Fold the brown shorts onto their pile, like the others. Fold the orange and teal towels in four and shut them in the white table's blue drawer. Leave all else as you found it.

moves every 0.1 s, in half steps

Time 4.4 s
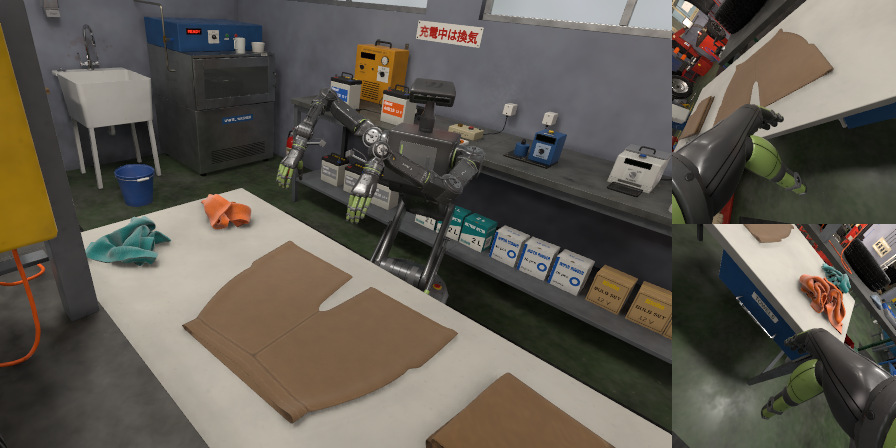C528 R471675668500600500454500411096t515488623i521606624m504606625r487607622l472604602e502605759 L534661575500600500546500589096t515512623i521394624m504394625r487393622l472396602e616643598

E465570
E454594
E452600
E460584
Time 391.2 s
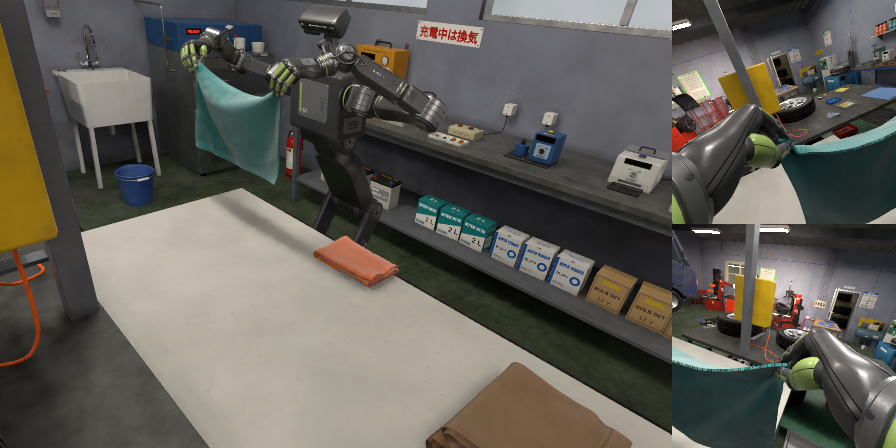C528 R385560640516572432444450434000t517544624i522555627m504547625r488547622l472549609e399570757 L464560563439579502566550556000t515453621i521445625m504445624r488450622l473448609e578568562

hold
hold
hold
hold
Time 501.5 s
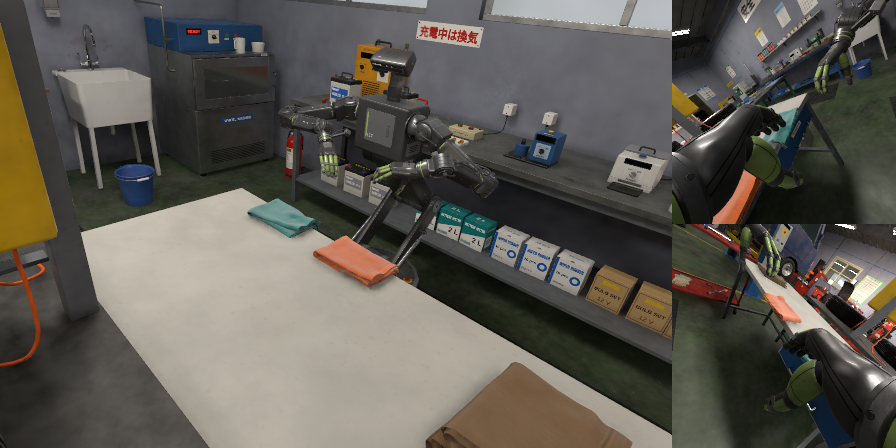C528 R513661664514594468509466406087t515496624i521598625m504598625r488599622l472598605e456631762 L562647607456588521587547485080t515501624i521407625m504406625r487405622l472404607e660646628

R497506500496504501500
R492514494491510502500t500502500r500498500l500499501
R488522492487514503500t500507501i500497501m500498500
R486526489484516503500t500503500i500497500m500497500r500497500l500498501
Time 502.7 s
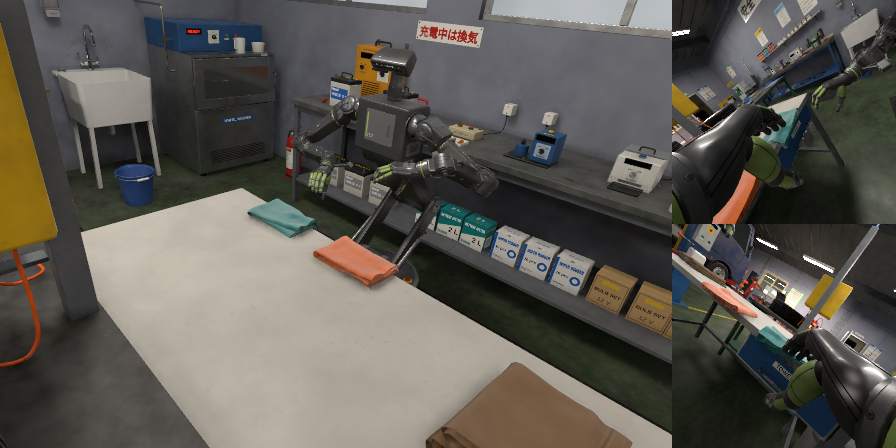C528 R501680651488574434479433429073t515503624i521591625m504591625r488591621l472593608e474664767 L562647607456588521587547485080t515501624i521407625m504406625r487405622l472404607e660646628

R474538475481522508500t500510500i500495501m500498500
R476538473485524510500t500503500i500496500m500496500r500498500l500497501
R476538471486526511500t500512500i500493500m500495500
R475540469486526511500t500499500i500498500m500496500r500497500l500497500
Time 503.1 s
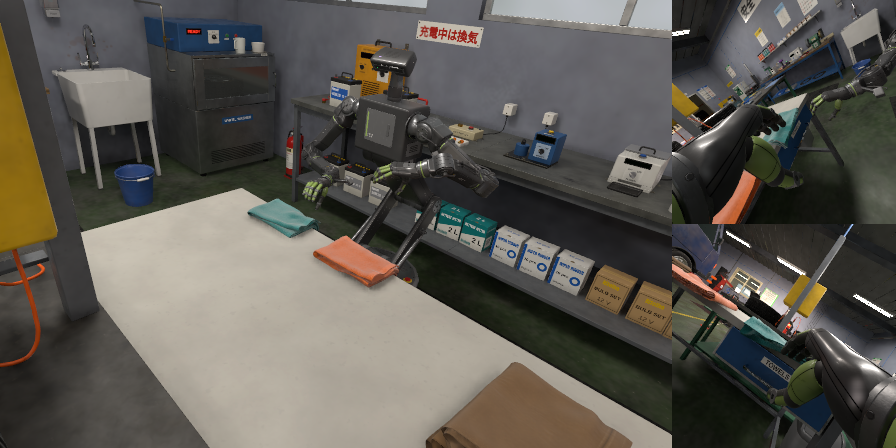C528 R495689644470564429472423442058t515512625i521584625m504587625r488588621l472589609e487676765 L562647607456588521587547485080t515501624i521407625m504406625r487405622l472404607e660646628

R472540469486524511500t500507500i500497500
R471540467486524511500t500497500i501500500m500500501r500497500l500498500e546530458
R471542464486526511500m500498500e541524446
R471540462486526511500t500498500m500499500r500497500l500498500
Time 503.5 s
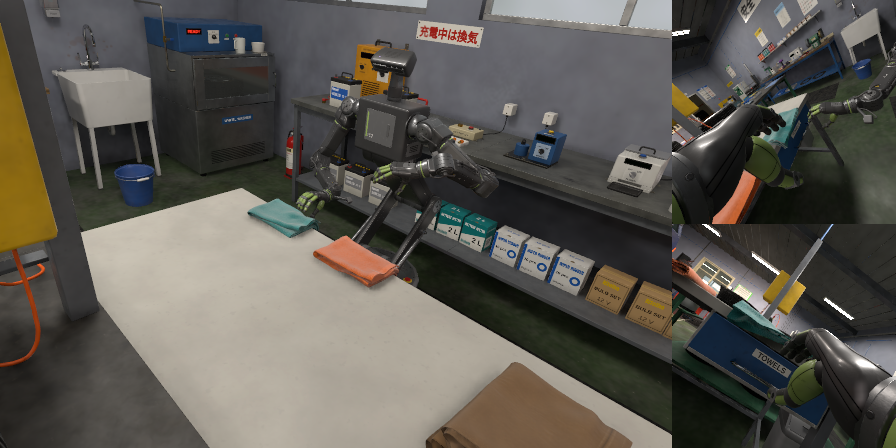C528 R487698636452553431469415456059t515511625i521584626m504585625r488585621l472586609e497683756 L562647607456588521587547485080t515501624i521407625m504406625r487405622l472404607e660646628

R472538463488522510500t500505500i500497500m500499500
R473534467490520510500t500501500i500498500m500497500l500498500
R479528474494516508500t500509499i499494500m500496500l500499500
R485520481494512505500t500498500i499500500m500498500
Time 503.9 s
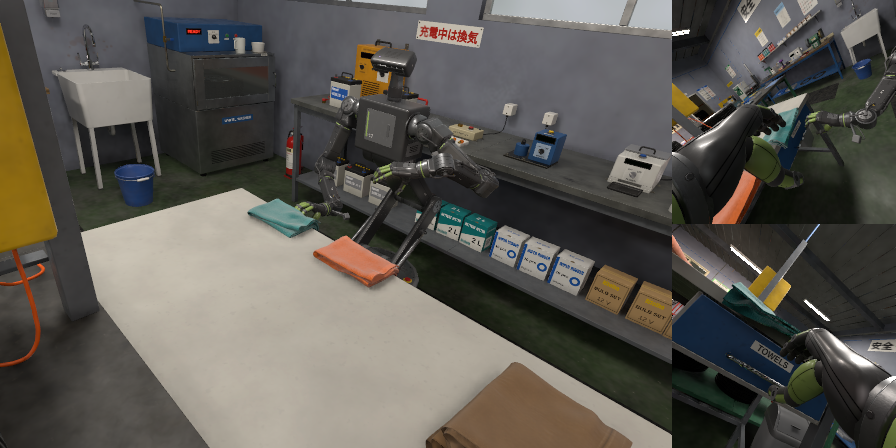C528 R482705629439545434470411467049t515517624i521580626m504582625r488583621l472584609e504685743 L562647607456588521587547485080t515501624i521407625m504406625r487405622l472404607e660646628

R491510492497508503500i500501500
hold
R498498501
hold
R498500501t500501500r500498500l500498500
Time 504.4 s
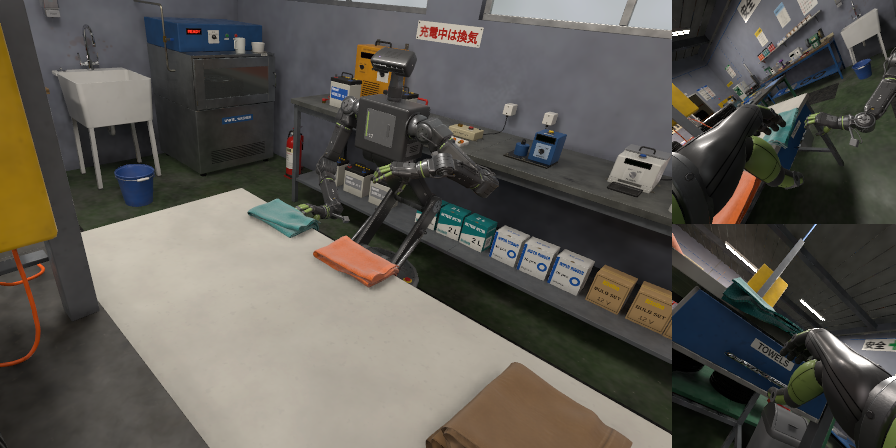C528 R481705628437544436470410468055t515512625i521582626m504582625r488583621l472584609e506685739 L562647607456588521587547485080t515501624i521407625m504406625r487405622l472404607e660646628

R495506497495500504500t500508499i500496499m500498499
R492510491491500508500t500504500i500495500m500495500r500496500l500496500
R490516485488500510500t500509499i500495500m500496500r500496500
R488520482486500511500t501521496i500489499m500493499r500493500l500495500
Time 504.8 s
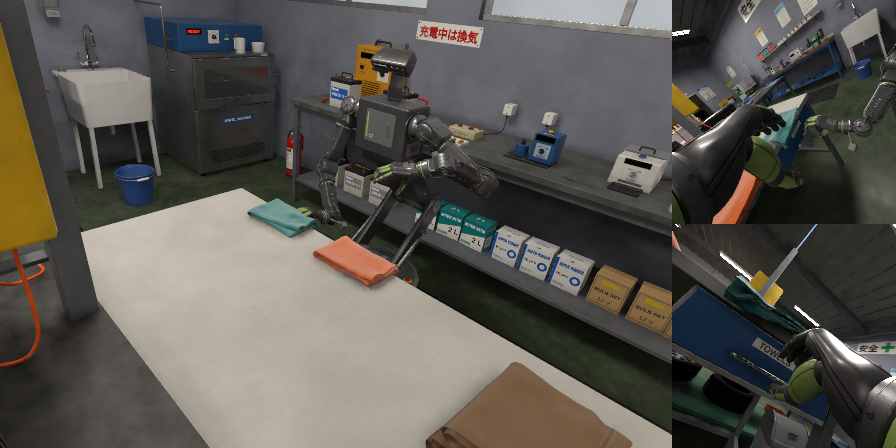C528 R479708625435535433475406475041t515521624i521576625m504578625r488578621l472580609e507684734 L562647607456588521587547485080t515501624i521407625m504406625r487405622l472404607e660646628

R484520480486500514500t500502500i500498500m500499500
R480518478487500513500t501511498i500492499m500494499r500495500l500495500
R478512476491498508500t499493502i500500501m500496501e522468425
R479508481t500507499i500495500m500498500e516468438
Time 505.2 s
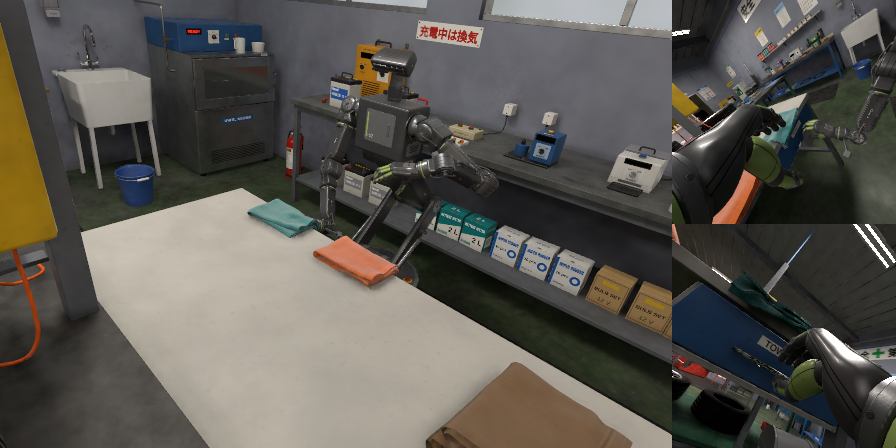C528 R474711620433523429483403483028t516528624i521570625m504572625r488572621l472574609e512679719 L562647607456588521587547485080t515501624i521407625m504406625r487405622l472404607e660646628

R484502490t499493501i500502500m500499500e509480464
R493500498502502499500i500502500e501490486
Rt500494501i500502500m500498500r500498500l500499500e496496495
R496502498
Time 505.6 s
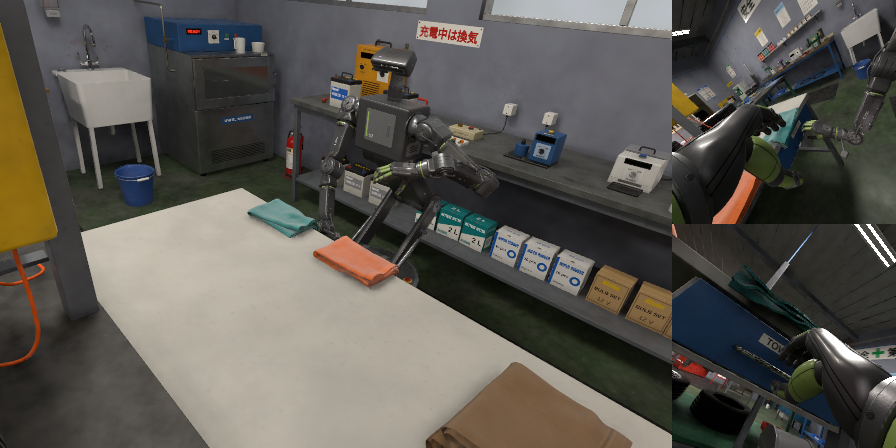C528 R473712619433524430483403483032t515523624i521571625m504570625r488571621l472573609e512675714 L562647607456588521587547485080t515501624i521407625m504406625r487405622l472404607e660646628

R489502493
R491500492
hold
hold
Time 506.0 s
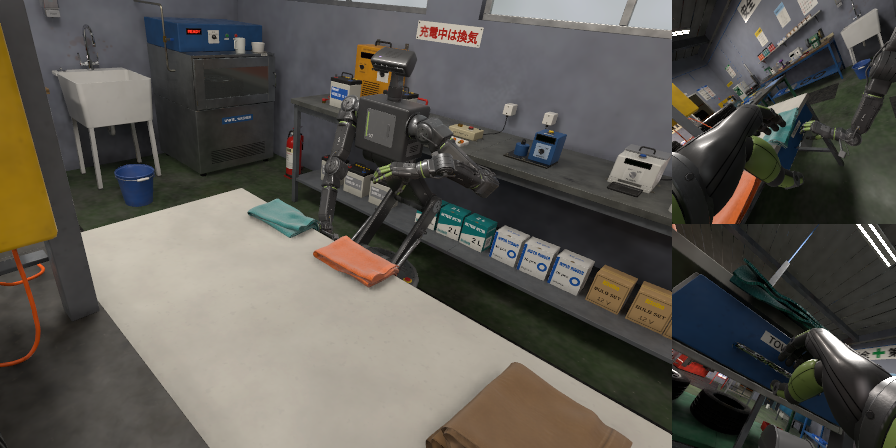C528 R471712617433524430483403483032t515523624i521570625m504570625r488570621l472573609e517673708 L562647606456587521587547485080t515501624i521407625m504406625r487405622l472404607e660646628

R500498503t500501500r500499500l500499500
Rt500505499i500498500r500497500l500496500
Rt501520495i500491498m500496499
Rt500507499i500497500m500498500
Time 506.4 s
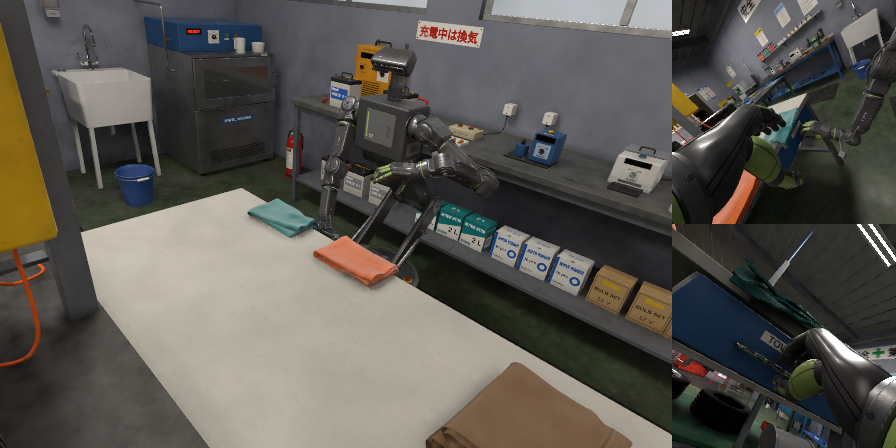C528 R471712617433524430483403483016t516535622i521565624m504568624r488567621l472570609e517673708 L562647607456588521587547485080t515501624i521407625m504406625r487405622l472404607e660646628

Rt502519494i499490498m500494499
Rt500499501i500499500m500499500
Rt499490503i500503501m500501501l500499500
Rt499495502i500502501m500500501r500494500l500494500
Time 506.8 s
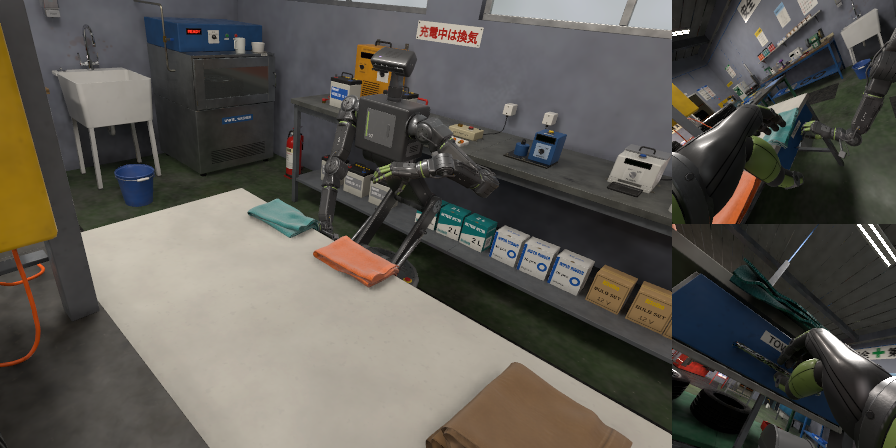C528 R471712617433524430483403483017t515533623i521565625m504567625r488567621l472569609e517673708 L562647607456588521587547485080t515501624i521407625m504406625r487405622l472404607e660646628

Rt500501500i500498500m500499500
Rt501506498i500496499m500498499
Rt500500501i500498500m500496500r500497500l501497500
Rt499498502i500499501r500496500l500496500
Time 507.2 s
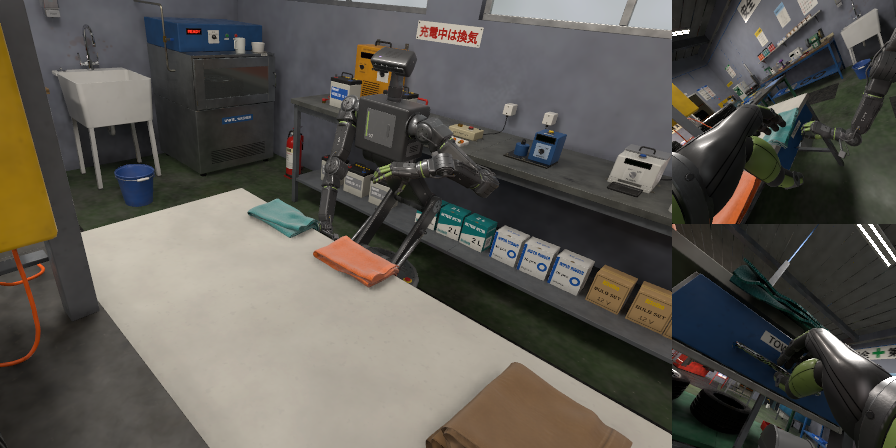C528 R471712617433524430483403483011t516537622i521561624m504564625r488561621l472563609e517673708 L562647607456588521587547485080t515501624i521407625m504406625r487405622l472404607e660646628

Ri500499501m500496501r500496500l500496500
Rt500502501i500497501m500496501r500495500l500495500
Rt500504500i500496500m500495500r499500500l500495500
Rt500505500i500495500m500494500r500501500l500495500
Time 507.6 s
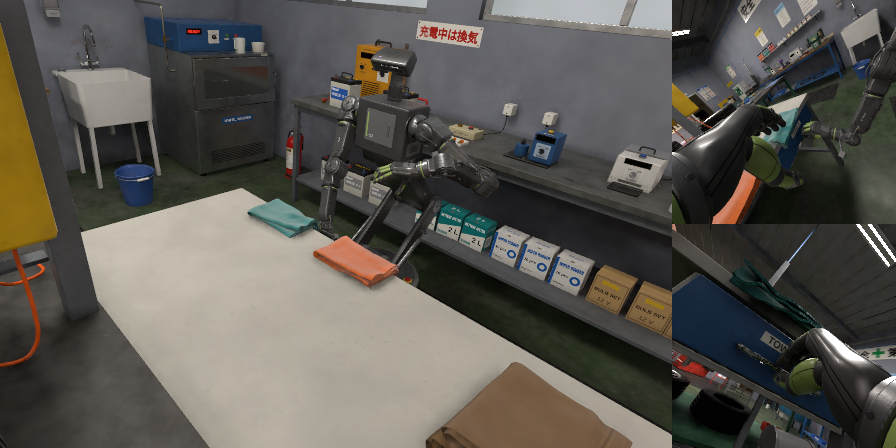C528 R471712617433524430483403483008t515536624i521559626m504559626r488558622l472557609e517673708 L562647607456588521587547485080t515501624i521407625m504406625r487405622l472404607e660646628

Rt500505500i500499500m500499499l500496500
Rt501508497i500494498m500496498r500498499l501499500
Rt503525489i499485494m501491496r500496499
Rt505538478i499477489m501486493r500494498
Rt506540475i499475487m501485492r501494498
Ri500475488l500499500
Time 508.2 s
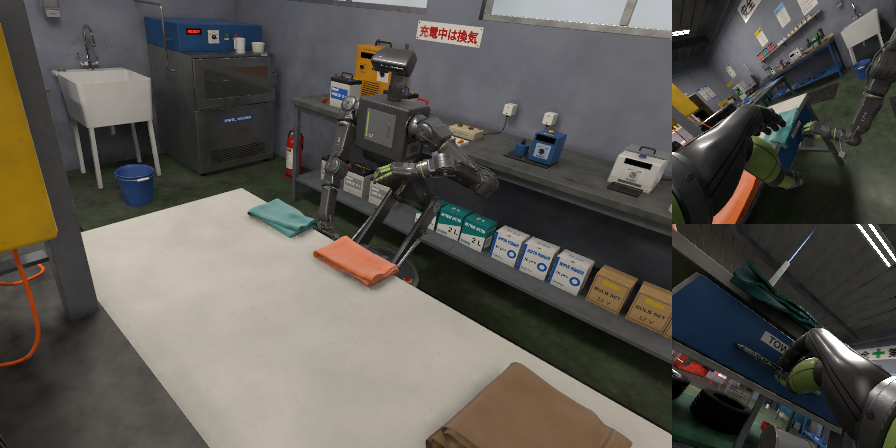C528 R472712617433524430483403483002t515541623i519557625m505558626r487557622l473554609e517673708 L562647607456587521587547485080t515501624i521407625m504406625r487405622l472404607e660646628

Ri500475488r501494498
Rt506538476m500485493
hold
hold
hold
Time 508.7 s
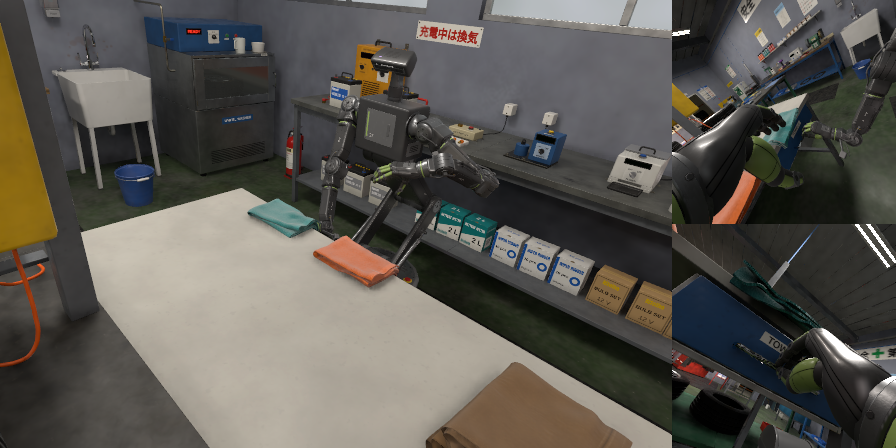C528 R472712618433524430483403483000t515546621i522556625m504558626r488556621l473553609e517673709 L563647607456587521587547485080t515501624i521407625m504406625r487405622l472404607e660646628

R494498499t505529483i498479490m501487494
R496500501t504524487i498484493m500490495r500497499
R498500504t504517491i498487494m500491495
R502498509t504511495i500489496m500493497
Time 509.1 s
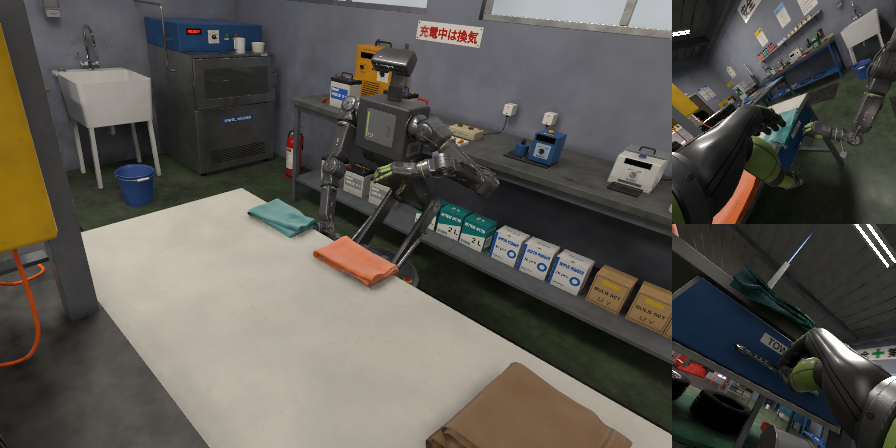C528 R473712618433524430483403483000t513551620i519555625m504557626r488552620l473553609e514675712 L563647607456587521587547485080t515501624i521407625m504406625r487405622l472404607e660646628

R507500515t504509496i501490496
R514500520t504507497i500491496m501494497r500501501
R518498522t503506498i499491497m500496498
R496498498t503508497i499491497m500496498
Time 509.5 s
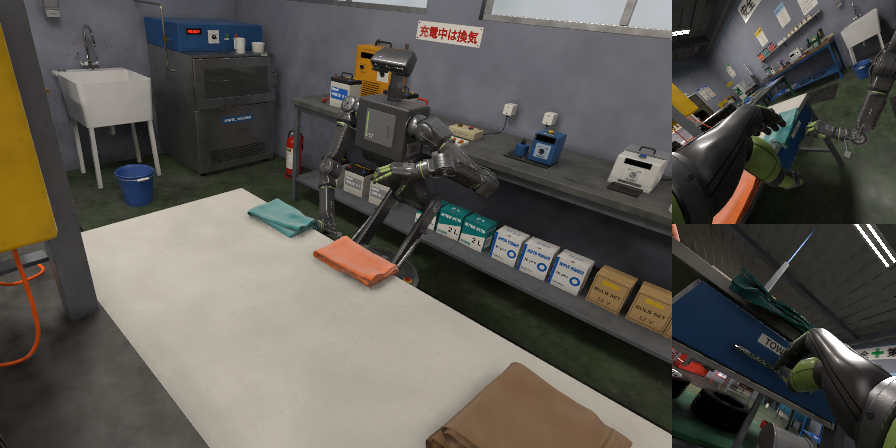C528 R476712622433525430483403483000t514549620i521555625m504554625r488553621l473553609e510678719 L562647607456588521587547485080t515501624i521407625m504406625r487405622l472404607e660646628

Rt503509496i499490496r500499500
Rt503511495i499490496m501495498
Rt504512495i499489496
Rt504513494i499489495r500499499
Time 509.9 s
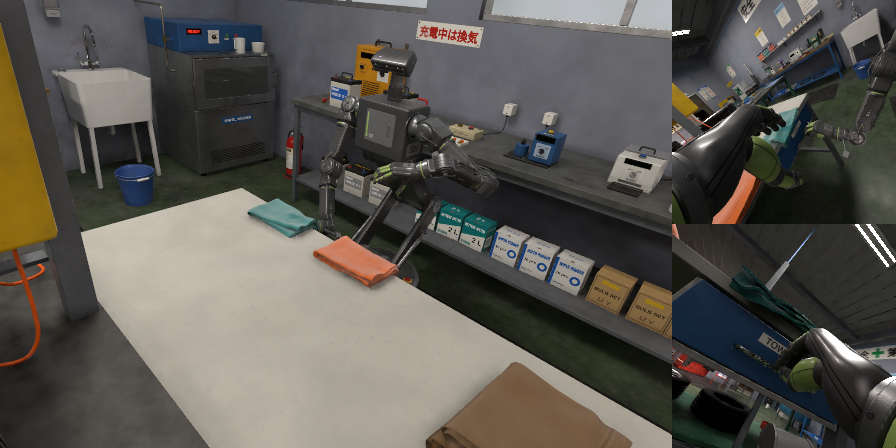C528 R474712620433524430483403483000t514550621i522554625m504554625r488552621l473553609e512676716 L562647606456587521587547485080t515501624i521407625m504406625r487405622l472404607e660646628

R501498504503500497500t503507497i499492497m500496498r500499500
R509498511509500492500t501498500i499497499m500498499r500501500
R514494517514502489500t501493502i499500500m499500500r500502501
R511492514509500492500
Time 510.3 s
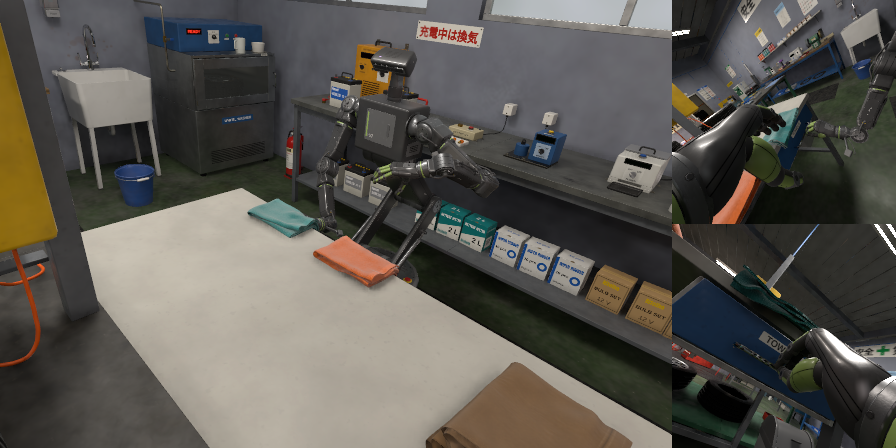C528 R475713622434530432479405478000t514548621i522555625m504554625r488552621l473553609e506679723 L562647607456587521587547485080t515501624i521407625m504406625r487405622l472404607e660646628

hold
Ri500499500
R500498500499500498500t500498502i500497501m501497501r500498500
hold
